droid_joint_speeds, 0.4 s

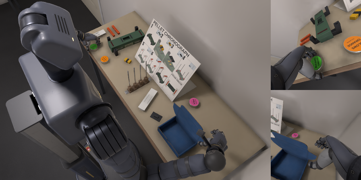R joints 3 16 30 109 47 -90 -8, 461 -352 185, 0 42 -91, 100 0 0, 66, tips 15 6 124, 21 87 126, 4 87 125, -12 88 122, -27 90 109. L joints -22 30 38 82 58 -51 -36, 322 599 22, 0 0 -100, -98 -18 0, 75, tips 15 -2 125, 21 -91 125, 4 -91 125, -12 -93 122, -27 -94 108. Torso joints 886. Base. Camera 57 -456 1146, 24 45 -86, 84 -54 -4

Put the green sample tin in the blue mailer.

[0.00, 0.00, 0.00, 0.00, 0.00, 0.00, 0.00, 0.31, 0.000, 0.000, 0.000, 0.000, 0.000, 0.000, 0.000, 0.000, 0.000, 0.000, 0.000, 0.000, 0.000, 0.000, 0.000, 0.00, 0.00, 0.00, 0.00, 0.00, 0.00, 0.00, 0.31, 0.000, -0.011, 0.000, 0.000, 0.015, 0.000, 0.000, 0.010, 0.000, 0.000, 0.012, 0.000, 0.000, 0.010, 0.002, 0.000, 0.000, 0.000, 0.000]
